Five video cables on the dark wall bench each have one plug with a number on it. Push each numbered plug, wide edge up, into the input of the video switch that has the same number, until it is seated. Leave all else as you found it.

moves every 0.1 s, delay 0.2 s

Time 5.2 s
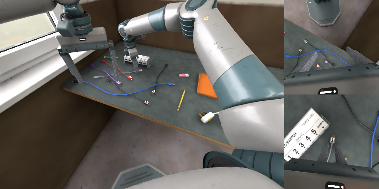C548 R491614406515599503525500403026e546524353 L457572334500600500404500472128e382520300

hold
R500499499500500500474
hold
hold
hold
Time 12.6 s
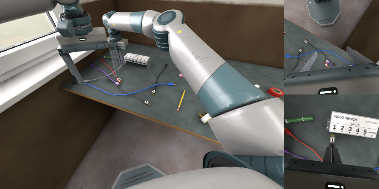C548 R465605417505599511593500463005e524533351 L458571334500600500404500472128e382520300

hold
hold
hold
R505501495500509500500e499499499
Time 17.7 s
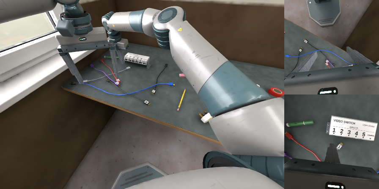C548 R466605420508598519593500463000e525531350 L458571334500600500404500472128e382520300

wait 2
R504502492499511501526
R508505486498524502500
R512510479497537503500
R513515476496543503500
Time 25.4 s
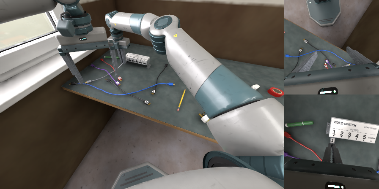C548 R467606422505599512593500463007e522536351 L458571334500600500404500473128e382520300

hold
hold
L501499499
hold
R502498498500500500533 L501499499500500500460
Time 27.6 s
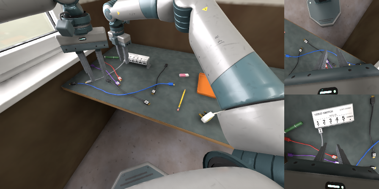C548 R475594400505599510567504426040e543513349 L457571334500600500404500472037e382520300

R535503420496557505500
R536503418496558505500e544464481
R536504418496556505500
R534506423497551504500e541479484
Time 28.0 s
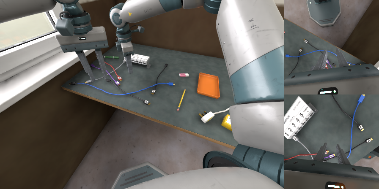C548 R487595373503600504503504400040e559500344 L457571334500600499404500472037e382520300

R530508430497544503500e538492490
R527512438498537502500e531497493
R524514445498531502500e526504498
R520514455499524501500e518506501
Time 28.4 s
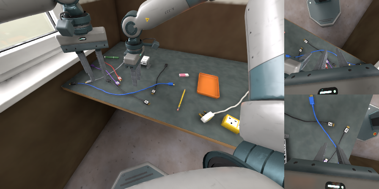C548 R496598351500600501456501410040e571494339 L457571334500600499404500472037e381520300

R514511466499517500500e511505502
R509507479499510500500e504503501
hold
hold
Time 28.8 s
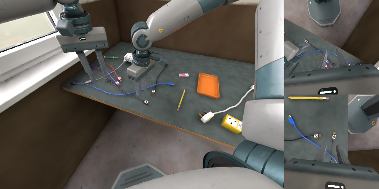C548 R501602341500600501440500420040e576494338 L457571334500600500404500472037e381520300

hold
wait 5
R499500499
hold
hold
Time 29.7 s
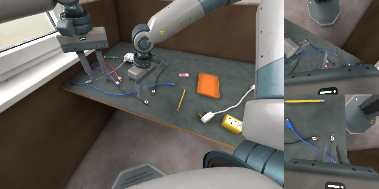C548 R501602340500600500439500420040e576494338 L457571334500600500404500472037e382520300

hold
hold
R500507499500500500486
R500516500
R500524500
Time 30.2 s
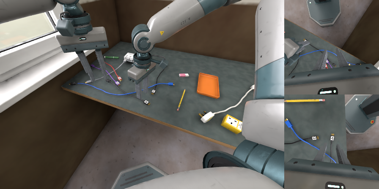C548 R501603340500600500439500421026e576495338 L457571334500600500404500472037e382520300

R499527500e492520514
R499525499e495524515
R500521499e498524514
R500514499e499518510
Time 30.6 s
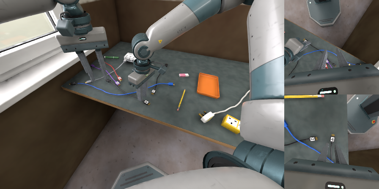C548 R501611340500600500439500420026e574500342 L457571334500600500404500472037e382520300

Re499511506
hold
hold
hold
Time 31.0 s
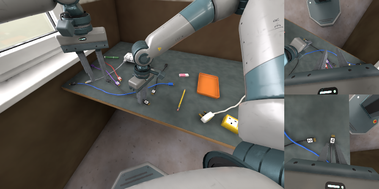C548 R501615340500600500439500420026e574504344 L457571334500600500404500472037e382520300

R500499499500501500474
hold
hold
hold
hold
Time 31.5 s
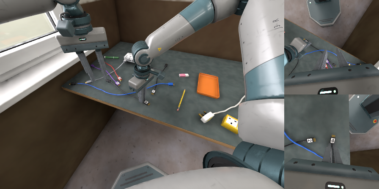C548 R501615340500600500439500421007e574504344 L457572334500600500404500472037e382520300

hold
R510497492499499497500
R522494485497497495500
R536491475494496491500
R545489468492496489500
R550487464491495487500
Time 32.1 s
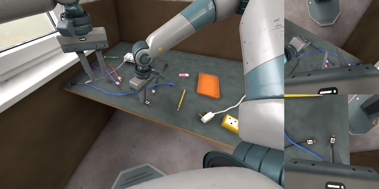C548 R506614336504600497441500420007e577503343 L457572334500600499404500472037e382520300

R552485463491495486500e517491490
R551479464491495486500e516488488
R547472466491495487500e516485486
R534460474493496489500
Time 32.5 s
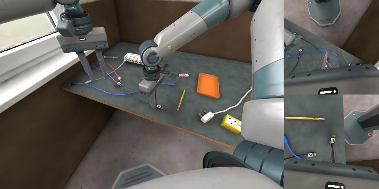C548 R520610327516598490444501417007e583500340 L457571334500600499404500472037e381520300

R520451484494497492500
R503444496
R491442504499499499500e503476480
R482442509501500501500e499476481
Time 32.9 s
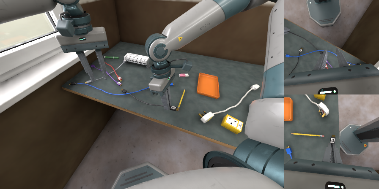C548 R531595319528595483448500414007e588494334 L457571334500600500404500472037e381520300

R476444513502500503500e496478483
R472446516503499505500e494481486
R470448519504498507500e493484488
R469451522504496508500e493487491
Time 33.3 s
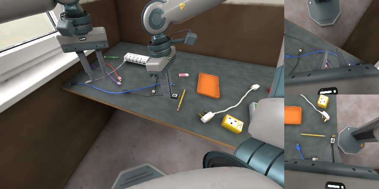C548 R524577323525595485449500414007e587486328 L457571334500600500404500472037e382520300

R469453526505493509500
R469456531505489510500
R470459536505483511500
R474465543504473511500e495509510
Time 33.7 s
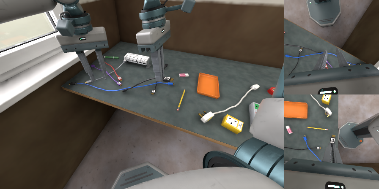C548 R515563330518598490453499412007e586482325 L457571334500600500404500472037e382520300

R478472549503463511500e498517516
R483480554502453511500e499524522
R485487555501447510500e497530526
R484493553501444507500e489531528
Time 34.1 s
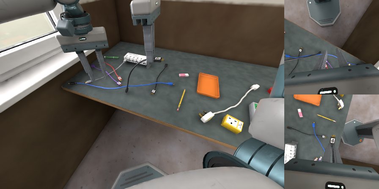C548 R507552345508600497483499401007e585486329 L457571334500600500404500472037e382520300

R480496551500442505500e479529528
R474498548500443503500e467526527
R466499545501444501500e456523525
R452501543501449501500e441520522
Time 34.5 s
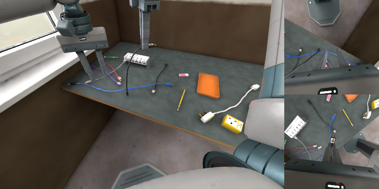C548 R501550362500600499544499410007e579495338 L457571334500600500404500472037e381520300

R441504540501455500500
R445519535501465500500
R457538530501475500500
R477554526501485500500
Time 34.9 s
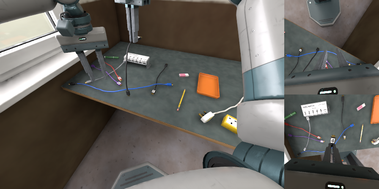C548 R484551378500600499587499451007e560502344 L457571334500600500404500472037e382520300

R493563525
R503567528
R508568533e502539515
R510565535
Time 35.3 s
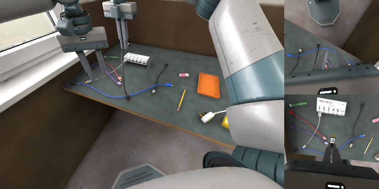C548 R479570387501600499593499463007e554513350 L457571334500600500404500472037e382520300

R510561535
R509556531
R508552527
R507545522
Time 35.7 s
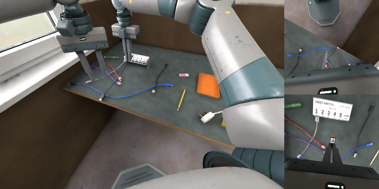C548 R482591399500600499593499463007e554525354 L457571334500600500404500472037e382520300

R506538519
R506526517
R506514514
R504505510
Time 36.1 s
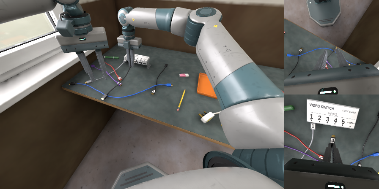C548 R484604406500600499593499463007e553534356 L457571334500600500404500472037e382520300

hold
hold
hold
hold
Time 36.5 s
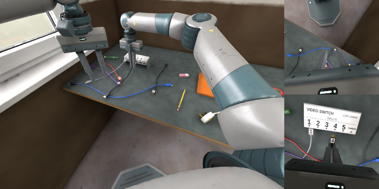C548 R485606409500600500593499463007e552535356 L457571334500600500404500472037e382520300

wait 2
R502499503
R503499507
R504499508
R503499507
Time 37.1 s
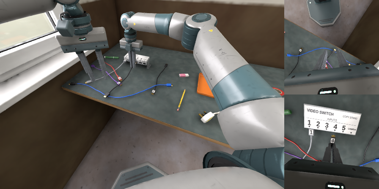C548 R485606410500600500593499463007e552535356 L457571334500600500404500472037e382520300

R503500505501500500500
R503500505
R503500503
R504500502
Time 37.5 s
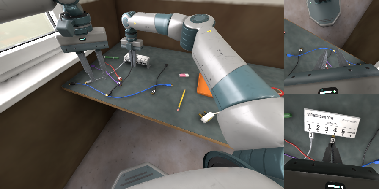C548 R486606412500600500593500463007e551536356 L457571334500600500404500472037e382520300

R502499503
R501499503
R502499504
hold
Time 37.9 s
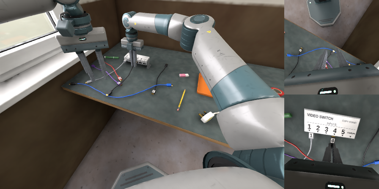C548 R486606412500600499593499463007e551536357 L457571334500600500404500472037e382520300

hold
R503500504502500500500
hold
hold
hold
